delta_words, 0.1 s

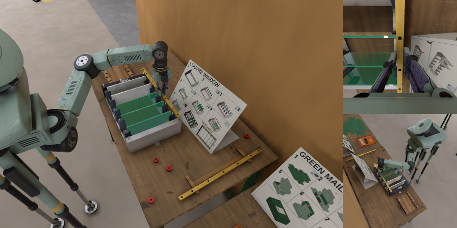R -49 729 861, 0 100 0, 89 0 46, 15. Base. Camera 871, 0 72 69, 100 0 0

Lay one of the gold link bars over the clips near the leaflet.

R down 2 tipaway 0 close 15 B500500500
